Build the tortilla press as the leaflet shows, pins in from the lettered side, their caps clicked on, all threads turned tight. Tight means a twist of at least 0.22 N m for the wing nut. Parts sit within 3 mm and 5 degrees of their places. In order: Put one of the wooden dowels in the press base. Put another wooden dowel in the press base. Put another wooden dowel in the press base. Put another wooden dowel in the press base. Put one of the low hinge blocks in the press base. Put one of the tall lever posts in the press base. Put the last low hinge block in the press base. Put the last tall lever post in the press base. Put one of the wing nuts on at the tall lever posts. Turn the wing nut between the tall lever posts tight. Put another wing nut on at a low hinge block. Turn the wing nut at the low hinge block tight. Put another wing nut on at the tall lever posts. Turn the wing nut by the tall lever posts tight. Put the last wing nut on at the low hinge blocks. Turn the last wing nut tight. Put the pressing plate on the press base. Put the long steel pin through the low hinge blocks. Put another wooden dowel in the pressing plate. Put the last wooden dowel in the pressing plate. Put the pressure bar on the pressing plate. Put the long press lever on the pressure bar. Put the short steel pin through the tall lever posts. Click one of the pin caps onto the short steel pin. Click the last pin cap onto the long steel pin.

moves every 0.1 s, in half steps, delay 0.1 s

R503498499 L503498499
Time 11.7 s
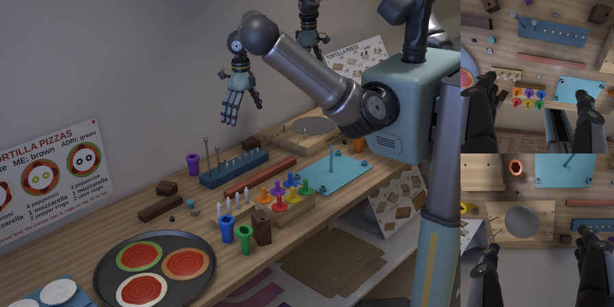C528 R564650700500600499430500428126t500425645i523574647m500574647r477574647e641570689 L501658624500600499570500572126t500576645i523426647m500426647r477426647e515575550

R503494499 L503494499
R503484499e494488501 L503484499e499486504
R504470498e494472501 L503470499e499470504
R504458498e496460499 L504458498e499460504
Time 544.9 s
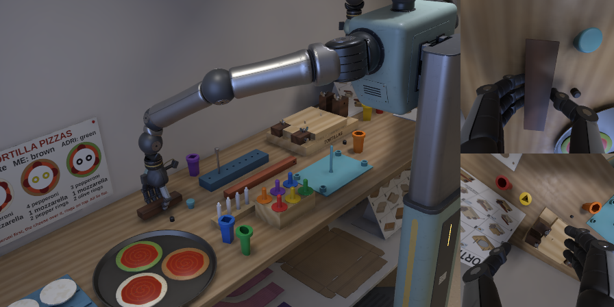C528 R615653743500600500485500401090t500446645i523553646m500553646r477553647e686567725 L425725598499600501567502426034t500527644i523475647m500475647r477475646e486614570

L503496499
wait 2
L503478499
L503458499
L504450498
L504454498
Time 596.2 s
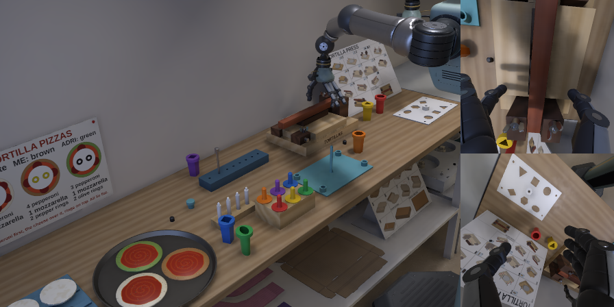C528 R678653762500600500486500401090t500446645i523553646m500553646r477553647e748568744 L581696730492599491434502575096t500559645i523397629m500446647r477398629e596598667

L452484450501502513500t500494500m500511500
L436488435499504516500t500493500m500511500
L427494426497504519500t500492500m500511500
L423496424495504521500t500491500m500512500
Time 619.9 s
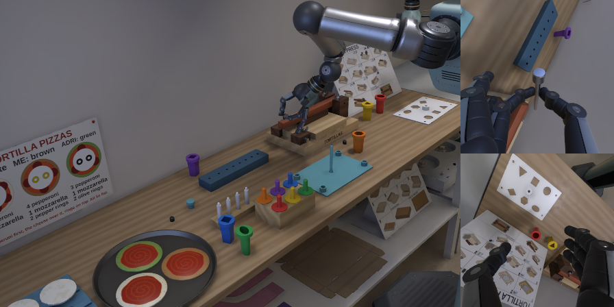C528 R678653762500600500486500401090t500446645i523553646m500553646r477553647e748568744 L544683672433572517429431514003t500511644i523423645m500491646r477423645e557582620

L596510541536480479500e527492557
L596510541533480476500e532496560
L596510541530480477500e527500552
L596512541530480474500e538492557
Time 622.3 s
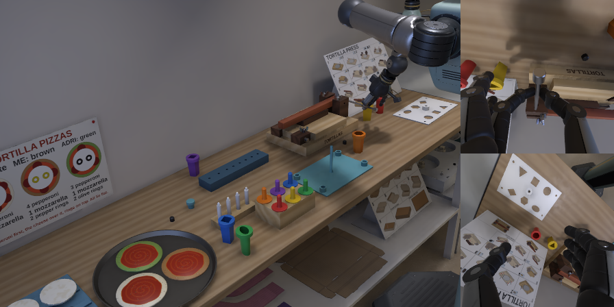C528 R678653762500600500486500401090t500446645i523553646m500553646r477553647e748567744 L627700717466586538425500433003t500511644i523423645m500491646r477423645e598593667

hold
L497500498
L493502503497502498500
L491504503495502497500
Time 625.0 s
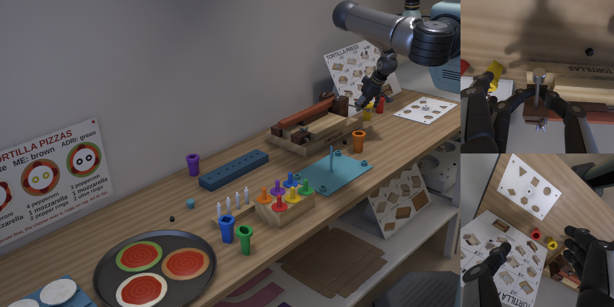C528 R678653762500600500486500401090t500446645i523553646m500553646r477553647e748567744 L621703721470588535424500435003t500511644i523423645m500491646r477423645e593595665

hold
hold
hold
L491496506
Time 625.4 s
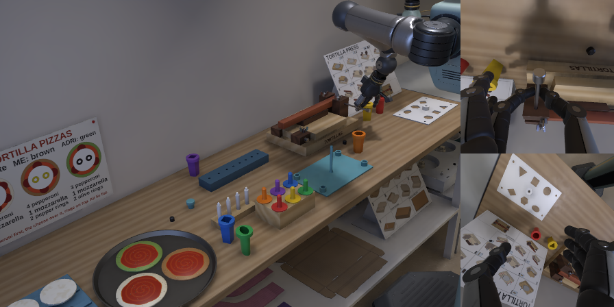C528 R678653762500600500486500401090t500446645i523553646m500553646r477553647e748567744 L621703721470588535424500435003t500511644i523423645m500491646r477423645e593595665

L483496515
L479498520
L480498518e500500500
L487498513e503498502
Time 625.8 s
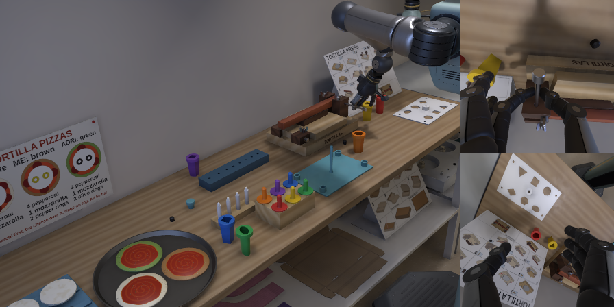C528 R678653762500600500486500401090t500446645i523553646m500553646r477553647e748567744 L617703726470589535424500435003t500511644i523423645m500491646r477423645e592595664

L490496508
L494496506
L493498503
L495500504
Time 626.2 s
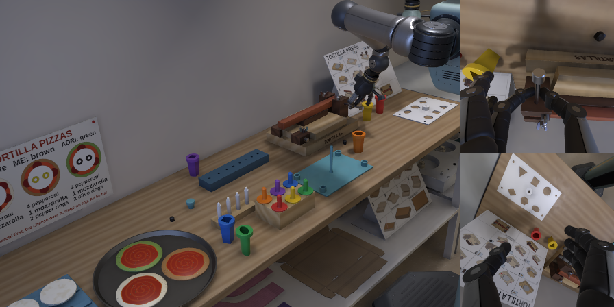C528 R678653762500600500486500401090t500446645i523553646m500553646r477553647e748567744 L615703728470589535424500435003t500511644i523423645m500491646r477423645e592594664

L495498504
L496498502
L496498499
L497498498
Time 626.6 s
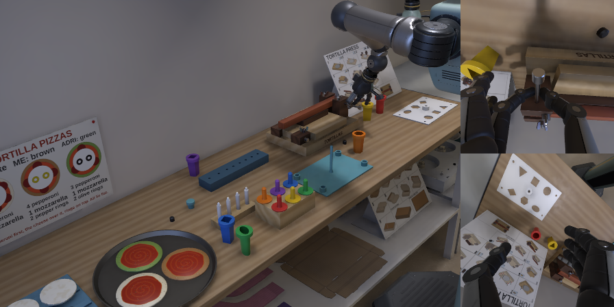C528 R678653762500600500486500401090t500446645i523553646m500553646r477553647e748567744 L614703729470589535424500435003t500511644i523423645m500491646r477423645e591595664

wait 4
Lt500496498m500508497
Lt500501500m500501500
Lm500499500
hold
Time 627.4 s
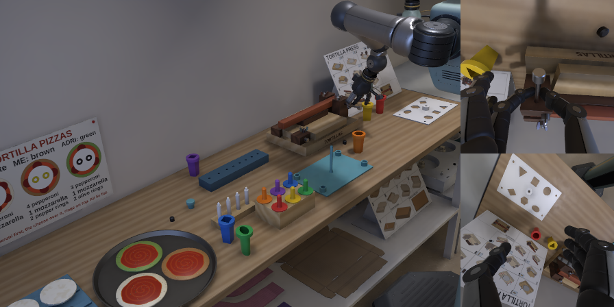C528 R678653762500600500486500401090t500446645i523553646m500553646r477553647e748567744 L614703729470589535424500435006t500513645i523423645m500490647r477423645e591595664

Lt500501500m500499500
Li500498499m500499500r500498499
Lt500505500i500495498m500495500r500495498
Lt500509500i500486492m500491500r500486493
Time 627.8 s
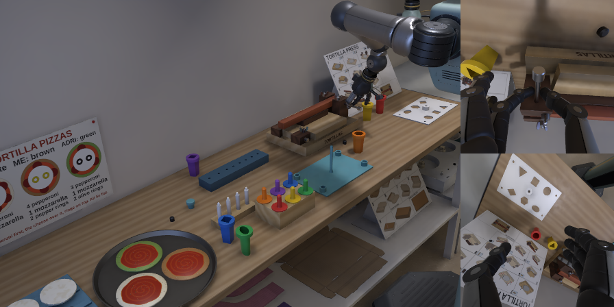C528 R678653762500600500486500401090t500446645i523553646m500553646r477553647e748567744 L614703729470589535424500435008t500514645i523422645m500488647r477422644e591595664

Li500483490r500485492
Li500484490r500487492
Li500488492r500488491
Li500493494r500491493
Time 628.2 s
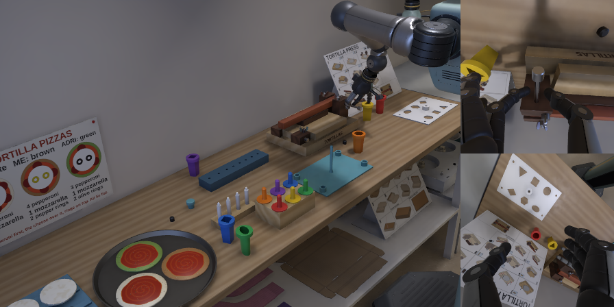C528 R678653762500600500486500401090t500446645i523553646m500553646r477553647e748567744 L614703729470589535424500435024t500522645i523401633m500480647r477404635e591595664

hold
Li500497497r500497497
L507498490
L517498478i500496496r500499499
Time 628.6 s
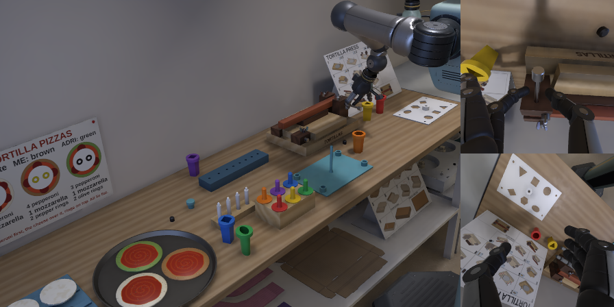C528 R678653762500600500486500401090t500446645i523553646m500553646r477553647e748567744 L615703728470589535424500435025t500522645i523401632m500480647r477399630e591595664

L527498467
L532498464500500500500i500496496
L533500462i500496496e513496506
L532500464
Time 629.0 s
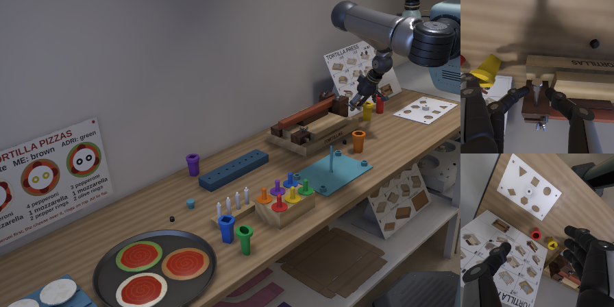C528 R678653762500600500486500401090t500446645i523553646m500553646r477553647e748568744 L620703722470589535424500435025t500522645i523401633m500480647r477398629e593594665

L530498470
L531498482502498501500i500496496
L527498496502498504500
L523498508502498504500
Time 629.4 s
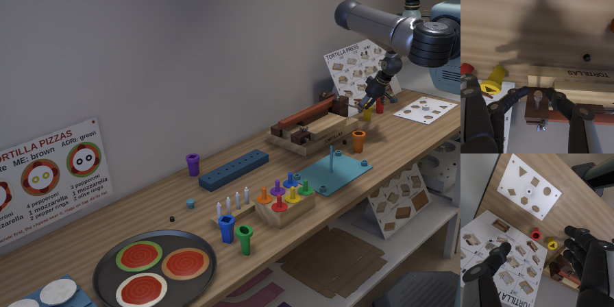C528 R678653762500600500486500401090t500446645i523553646m500553646r477553647e748568744 L627703718469588536424500435025t500522645i523402633m500480647r477398629e597595667

L517498511503498502500i500496496
L510498507503498502500
L503496502
hold
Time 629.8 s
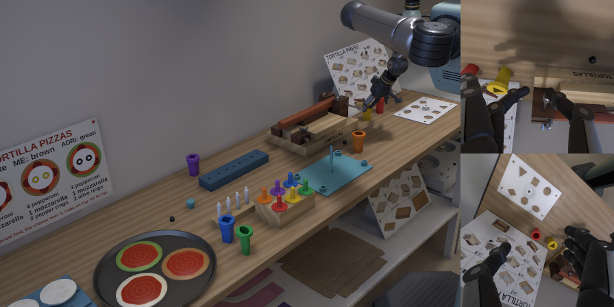C528 R678653762500600500486500401090t500446645i523553646m500553646r477553647e748568744 L630703720467587537425499434025t500522645i523402633m500480647r477398629e601596669

L499498497i500496496
hold
hold
hold
L491498510i500496496
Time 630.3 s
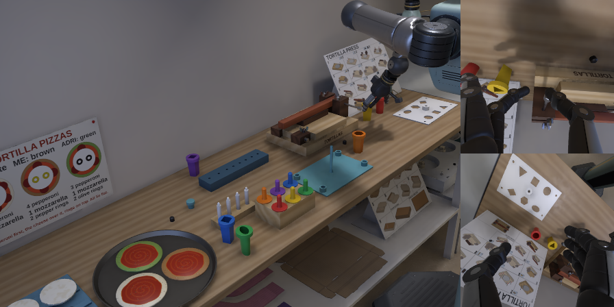C528 R678653762500600500486500401090t500446645i523553646m500553646r477553647e748568744 L630703720466587537425499434025t500522645i523402633m500480647r477398629e601596669

L478498521500498500500
L478498519
L485498512
L490498508i500496496
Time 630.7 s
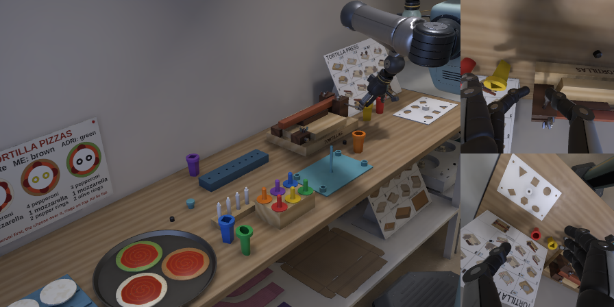C528 R678653762500600500486500401090t500446645i523553646m500553646r477553647e748568744 L626703724466587537426499433025t500522645i523403634m500480647r477398629e599596668

L494498506
L495498504t500501500
L496498502
L496500502i500496497
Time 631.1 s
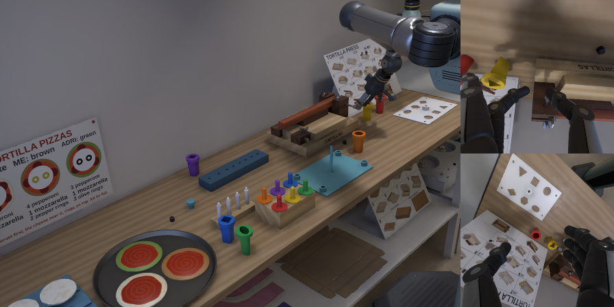C528 R678653762500600500486500401090t500446645i523553646m500553646r477553647e748568744 L625703726466587537426499433026t500523645i523403634m500480647r477398629e599596668

hold
L499498497
Li500496496
hold
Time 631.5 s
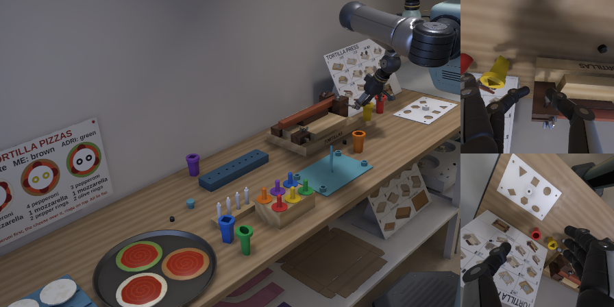C528 R678653762500600500486500401090t500446645i523553646m500553646r477553647e748568744 L624703727466587537426499433026t500523645i523401632m500480647r477398629e599596668

Li500496497
L498498499i500497498
L490498508i500497497
L480498515500502500500e481520492
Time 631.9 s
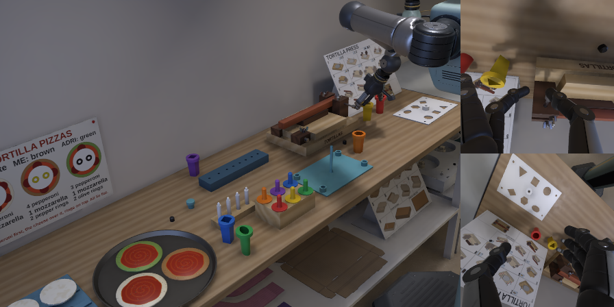C528 R678653762500600500486500401090t500446645i523553646m500553646r477553647e748568744 L624703728466587537426499433026t500523645i523399630m500480647r477398629e599596668

L475498519i500498498
L475498519
L482496517
L487496513
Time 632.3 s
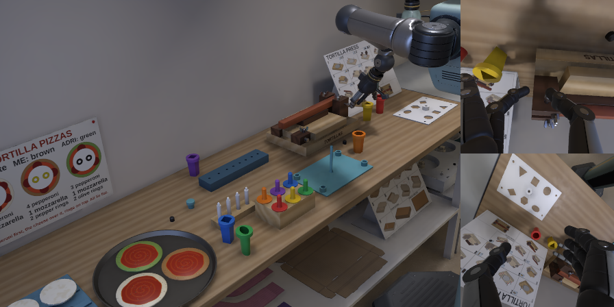C528 R678653762500600500486500401090t500446645i523553646m500553646r477553647e748568744 L618703733467587537425499434026t500523645i523399631m500480647r477398629e596599666

L490498508
L492498504
L494498501
L494498501
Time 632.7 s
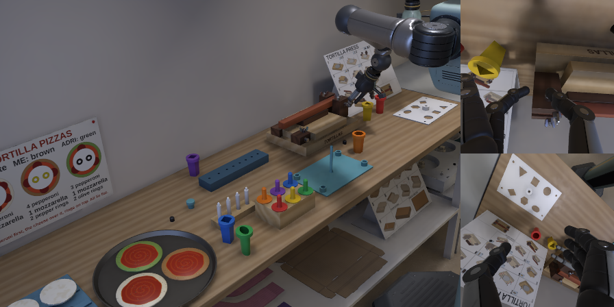C528 R678653762500600500486500401090t500446645i523553646m500553646r477553647e748568744 L617703734467587537425499434026t500523645i523399631m500480647r477398629e595599666

hold
hold
hold
hold
L503498495
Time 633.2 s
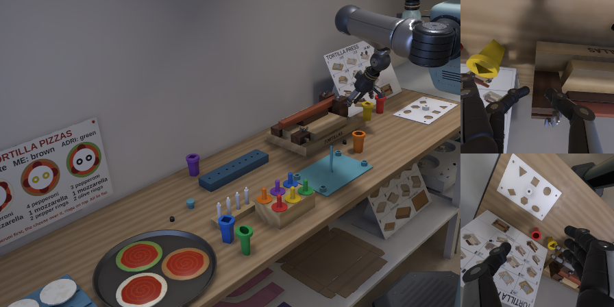C528 R678653762500600500486500401090t500446645i523553646m500553646r477553647e748568744 L617703734467587537425499434026t500523645i523399631m500480647r477398629e595599666

L507498490
L510498485
L510498485
hold
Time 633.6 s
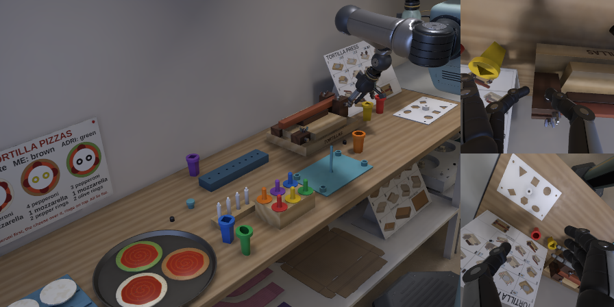C528 R678653762500600500486500401090t500446645i523553646m500553646r477553647e748568744 L618703733467587537425499434026t500523645i523399631m500480647r477398629e595599666

hold
hold
Rt500498501i500503500m500501501r500503500
Rt500493501i500511499m500506501r500516499
Rt500486501i500533494m500513501r500530494 L501498496
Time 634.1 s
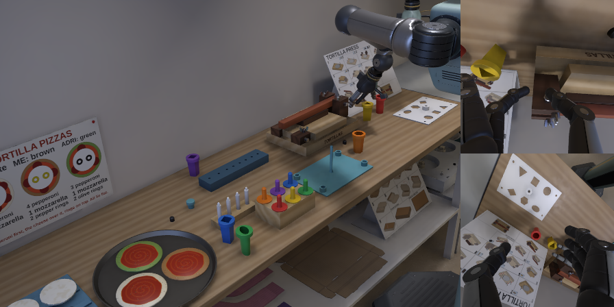C528 R678653762500600500486500401098t500442646i523560646m500557647r477562647e748568744 L619703732467587537425499434026t500523645i523399631m500480647r477398629e595599666

Rt500483500i500540488m500517500r500538488
Rt500488500i500531487m500514499r500533485
Ri500517489r500521487
Rt500495499i500509493
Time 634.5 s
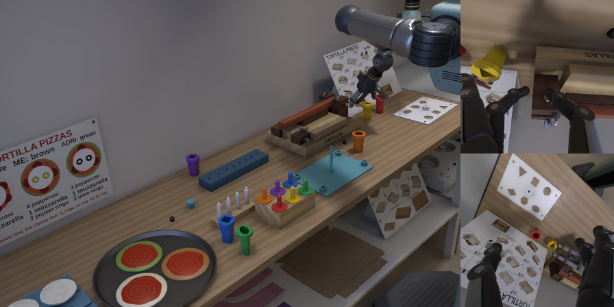C528 R678653762500600500486500401126t500428646i523596634m500573646r477600632e748568744 L619703732467587537425499434026t500523645i523399631m500480647r477398629e595599666

Rr500503497
Ri500503498
Ri500503498r500503498 L497492491499502497500t500503500m500496500
L490482476496504495500
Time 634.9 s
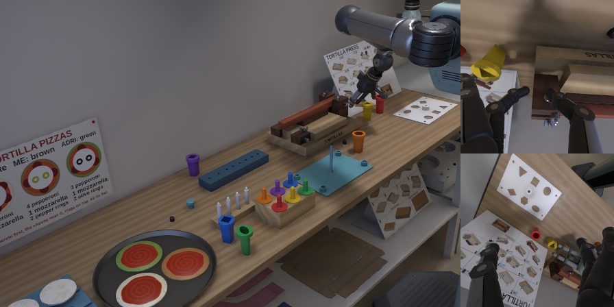C528 R678653762500600500486500401126t500424645i523602629m500574646r477600631e748568744 L618702731468587536425500434029t500524645i523399631m500478647r477398629e594599666

Rr500503497 L475484454490508491500m500497500
L461498433483514486500e429482452
L454512418477516480500e419486438
L452520414475516480500e426498438
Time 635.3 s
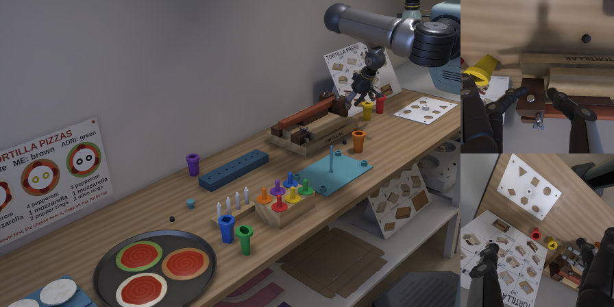C528 R678653762500600500486500401126t500424645i523603629m500574646r477602629e748568744 L610702716482595527418500442032t500526645i523399631m500476647r477398629e580594656

L454526418473518479500e437504440
L456534419472518481500
L461546430472516484500
L471562447472516484500
